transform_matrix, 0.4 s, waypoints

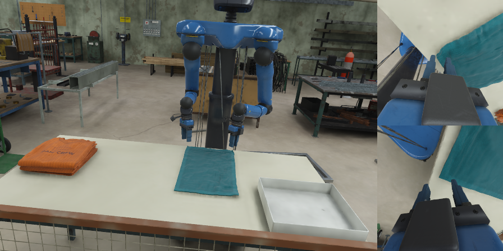R 223 -205 61, 11 7 -99, 84 53 13, 55. L 245 83 58, 6 -6 -100, 73 -68 8, 25. Base. Camera 1819 -109 736, -94 -5 -35, -8 99 6
right matrix: -0.533 0.838 0.114 0.223 0.846 0.529 0.070 -0.205 -0.002 0.134 -0.991 0.061; gripper: 0.055
left matrix: 0.679 0.731 0.061 0.245 0.734 -0.677 -0.055 0.083 0.001 0.082 -0.997 0.058; gripper: 0.025
base: 0.000 0.000 0.000

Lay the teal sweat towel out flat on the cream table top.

right matrix: -0.534 0.839 0.101 0.223 0.846 0.530 0.062 -0.204 -0.002 0.119 -0.993 0.061
left matrix: 0.679 0.734 0.002 0.257 0.734 -0.679 -0.005 0.068 -0.002 0.004 -1.000 0.043; gripper: 0.000
